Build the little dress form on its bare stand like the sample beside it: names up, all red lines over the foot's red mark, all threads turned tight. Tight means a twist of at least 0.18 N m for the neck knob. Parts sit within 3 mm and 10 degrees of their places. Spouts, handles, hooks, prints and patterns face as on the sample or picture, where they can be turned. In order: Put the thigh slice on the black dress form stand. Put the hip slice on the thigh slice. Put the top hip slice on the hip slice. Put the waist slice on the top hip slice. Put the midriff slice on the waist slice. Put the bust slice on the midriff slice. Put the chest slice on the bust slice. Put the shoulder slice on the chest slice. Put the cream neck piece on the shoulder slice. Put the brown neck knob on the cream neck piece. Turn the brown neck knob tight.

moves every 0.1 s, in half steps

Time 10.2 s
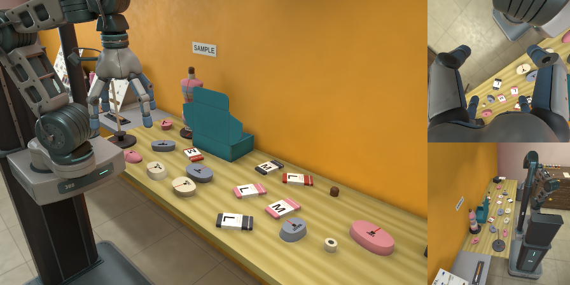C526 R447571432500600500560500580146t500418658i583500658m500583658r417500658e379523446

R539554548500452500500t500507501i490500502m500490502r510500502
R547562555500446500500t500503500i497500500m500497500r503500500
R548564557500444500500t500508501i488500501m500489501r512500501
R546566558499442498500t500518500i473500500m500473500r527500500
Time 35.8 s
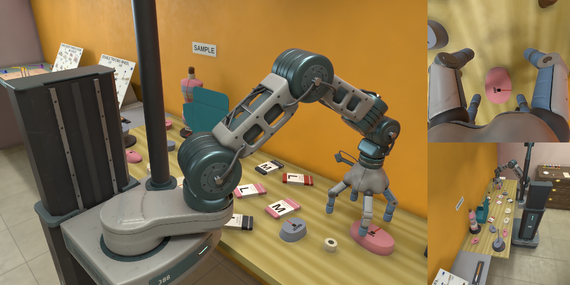C526 R604645428500600500597500477133t500424658i577500658m500576658r424500658e547541408

hold
R500500500
hold
R500502500
R500508497
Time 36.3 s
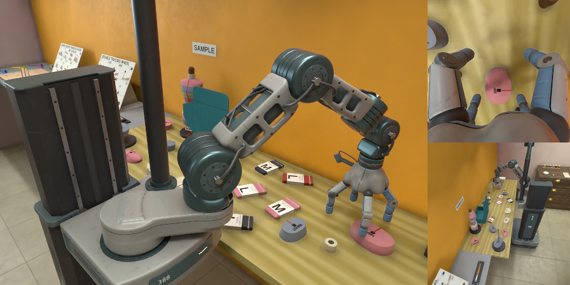C526 R604646428500600500597500477133t500424658i577500658m500576658r424500658e547541408

R500516497
R500526497
R500534500
R500534500
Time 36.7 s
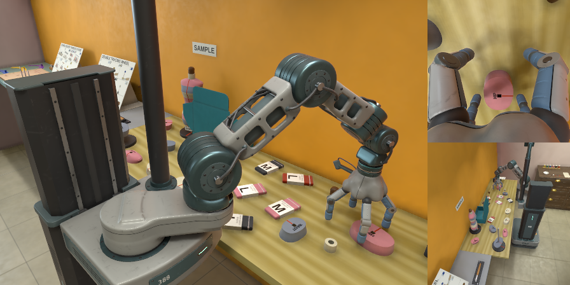C526 R604652428500600500597500477133t500424658i577500658m500576658r424500658e549544408

R500528500t500505500i495500500m500494500r505500500
R500518500t500511500i489500500m500488500r511500500
R500508500t500511500i489500500m500488500r511500500
R500502500t500511500i489500500m500488500r511500500
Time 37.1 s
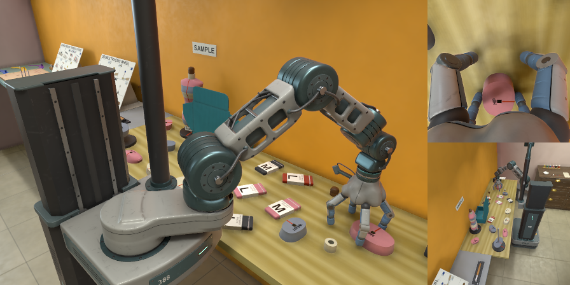C526 R604655428500600500597500477112t500434658i567500658m500566658r433500658e550546409

Rt500511500i489500500m500488500r498500500
Rt500512500i489500500m500501500
Rt500505500i489500500m500502500
Rt500505500i496500500
